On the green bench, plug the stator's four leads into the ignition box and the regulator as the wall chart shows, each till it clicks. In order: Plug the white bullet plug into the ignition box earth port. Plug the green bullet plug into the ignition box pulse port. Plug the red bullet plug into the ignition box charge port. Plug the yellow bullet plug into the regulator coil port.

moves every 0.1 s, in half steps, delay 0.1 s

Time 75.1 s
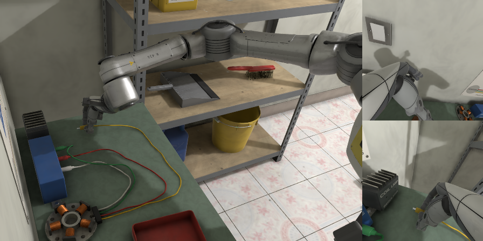C539 R443682457468594486461501592000t518540622i520561623m507549567r489547559e541612482 L518606293453567558576497565104t509510633i525388635m506387635r489387631e610638244

R465500486501496503500t502523489i502478486r500500501
R478498491t503526487i502477484
R487500495t504528485i505475482
R493500497t503526486i505476484
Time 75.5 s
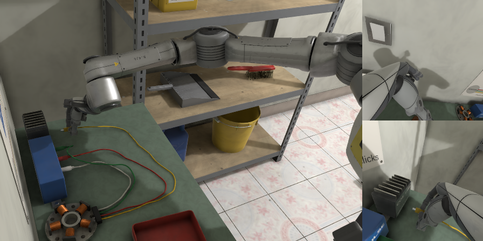C539 R435682454468594485459500591000t518540622i520560623m507549567r489547560e538612476 L518606293453566558576497564104t509510633i525388635m506387635r489387631e610638244

R497498497t502521490i504481489m500500499r500500499
Rt502515494i503486493r500501498
Rt501512495i502489495r500501499
Rt501513495
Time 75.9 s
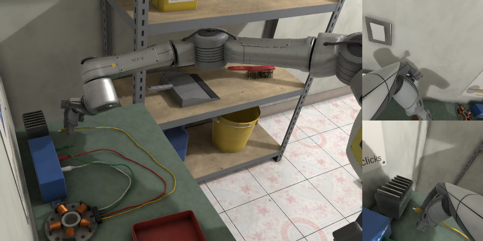C539 R434682454468593486459500591000t518540622i521561623m507549567r489547559e538612475 L518606293453566558576497564104t509510633i525388635m506387635r489387631e610638244

Rt501513495i500488494m500500501r500500501
Rt502513495r500499501
R501498498t501513494
R491498494500502500500t502513494
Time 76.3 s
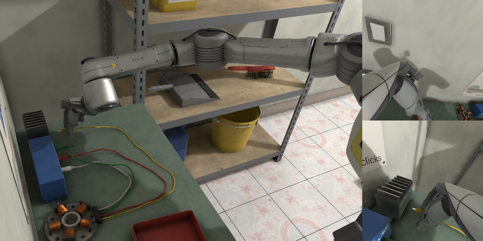C539 R434682454467593486459500591000t518540622i520561623m507549567r489547560e538612475 L518606293453566558576497564104t509510633i525388635m506387635r489387631e610638244

R482496491t502513494
R480496490500502500500t501513495
R484498491
R490498494
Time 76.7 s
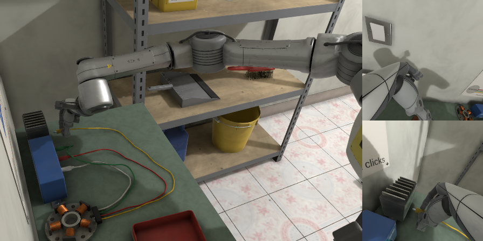C539 R430682452468594486460500592000t518540622i520561623m507549567r489547560e535613468 L518606293453566558576497564104t509510633i525388635m506387635r489387631e610638244

R493496495
R494496498
R495496496499500502500
R497496497
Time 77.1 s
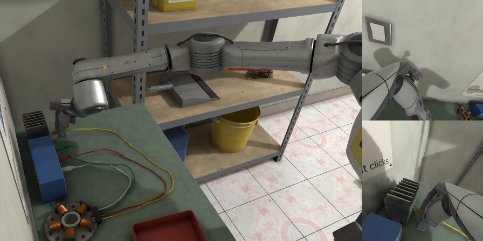C539 R428682451468594486461500592000t518540622i520561623m507549567r489547560e534612465 L518606293453566558576497564104t509510633i525388635m506387635r489387631e610638244

R497496497
R495498496t502516493i502485492
R494498493t502519491i503483489
R494496493t503522490i505480488
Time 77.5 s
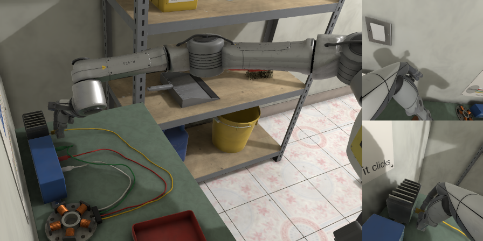C539 R427682451467593486461500592000t518540622i519561623m507549567r489547560e534612463 L518606293453566558576497564104t509510633i525388635m506387635r489387631e610638244

R493496495t503525488i505478486
R493498495t503527486i505476485
R492498493t504529484i506475483
R492498493t504529484
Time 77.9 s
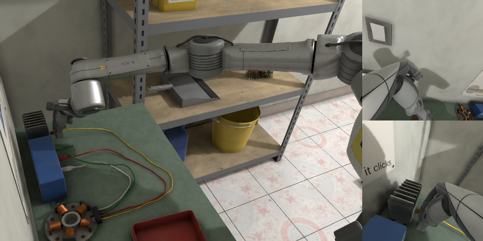C539 R426682450467593486461500592000t518540622i519560623m507549567r489547560e533612462 L519606293453566559576497564104t509510633i525388635m506387635r489387631e610638244

R490496494t504529485
R493496495t504529485
R496496494t504529485
Rt504529485
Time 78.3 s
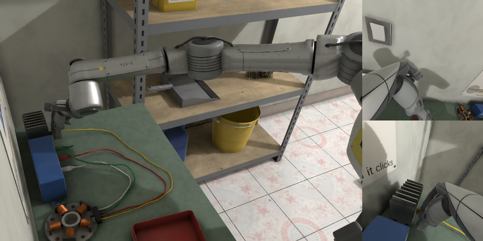C539 R425682450467593486461500592000t518540622i519560623m507549567r489547560e533613460 L518606293453566559576497564104t509510633i525388635m506387635r489387631e610638244

Rt504529485
Rt504529485
Rt504529485
Rt504529485
R499496497t504529485
R504496500t504529485
R506496500t504529485
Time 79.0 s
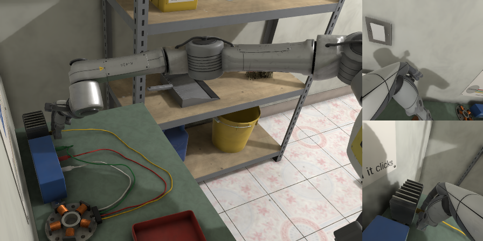C539 R425682450467593486461500592000t518540622i519560623m507549567r489547560e533612461 L518606293453566558576497564104t509510633i525388635m506387635r489387631e610638244

R506496502t504528485
R506496500t504528485
Rt503524488i505479487
Rt502519491i503484491m500500498r500501499
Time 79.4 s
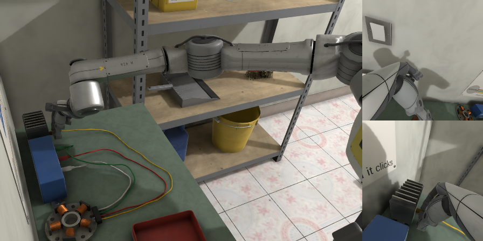C539 R426682450467593486460500592000t518540622i519560623m507549567r489547560e533612462 L518606293453566558576497565104t509510633i525388635m506387635r489387631e610638244

Rt502516493i503487493m500500499
Rt501513494i502489494
R503498499t500504498i499495498m500500501r500499501
R501496498t500499500i498500500
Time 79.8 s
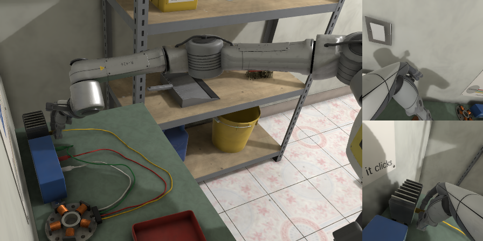C539 R426682450467593486461500592000t518540622i521561623m507549566r489547559e533612462 L518606293453566558576497564104t509510633i525388635m506387635r489387631e610638244

Rt500499500
Rt500499500i499500499
R504488501t500499500i500501499
R508478501t499497500i499503499
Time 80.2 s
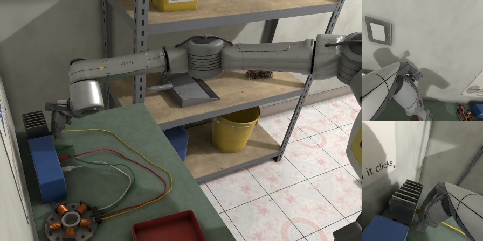C539 R426681450467593486461500592001t518538622i519562623m507549567r489546560e533612462 L518606293453566558576497564104t509510633i525388635m506387635r489387631e610638244

R516464502t499494500i499507500m500499504r500499503
R528456505499498502500t499493500i499507501m500499506r500498506
R548446510498498506500i499505501m500499506r500497507e524482574
R566442514498496506500m500500507r500498507e535482590
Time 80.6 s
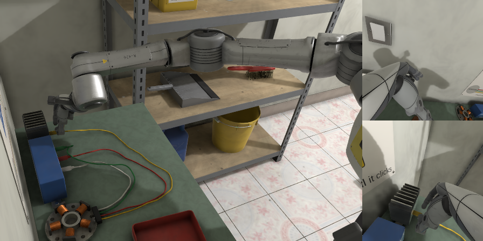C539 R430674450466593485460500592010t517532622i518569623m507548572r489545564e537608474 L518606293454566559576497564104t509510633i525388635m506387635r489387631e610638244

R576444514496496505500i500501500m500500506
R581448513497496503500i500501500m500499505r500500503
R581454513497496503500m500500502
R576458514497496503500m500500502r500500501
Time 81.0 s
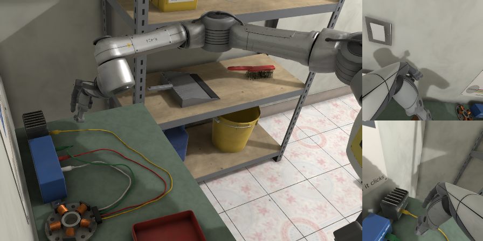C539 R446662453462591483457499591012t516531622i518571624m507547579r489543570e546602493 L518606293453566559576497564104t509510633i525388635m506387635r489387631e610638244

R562470512497496503500
R544480509
R528486505497498501500
R518490503
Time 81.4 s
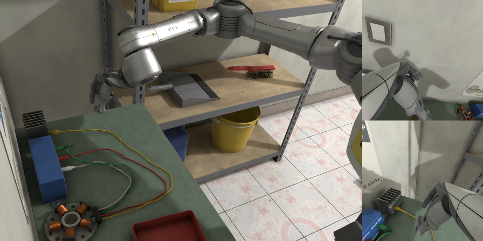C539 R457656455459589480455500589012t516531622i518571624m507547580r489543571e552598501 L518606293453566559576497564104t509510633i525388635m506387635r489387631e610638244

hold
hold
hold
hold
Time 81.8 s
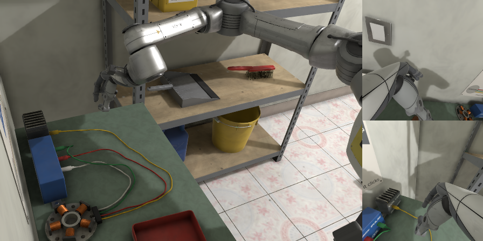C539 R459656455459589479455500589012t516531622i518571624m507547580r489543571e553598502 L518606293453566558576497564104t509510633i525388635m506387635r489387631e610638244

hold
hold
hold
hold
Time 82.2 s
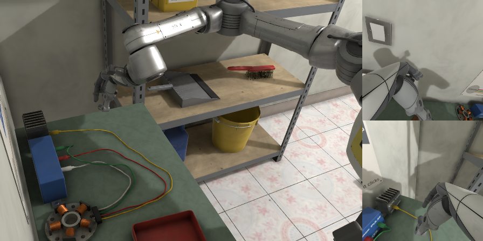C539 R459656455460589479455500589012t516531622i518571624m507547580r489543571e553598502 L518606293453566558576497564104t509510633i525388635m506387635r489387631e610638244

hold
hold
hold
hold
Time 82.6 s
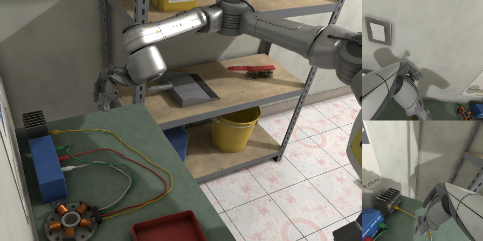C539 R459656455460589479455500589012t516531622i518571624m507547580r489543571e553598502 L518606293453566558576497564104t509510633i525388635m506387635r489387631e610638244

done
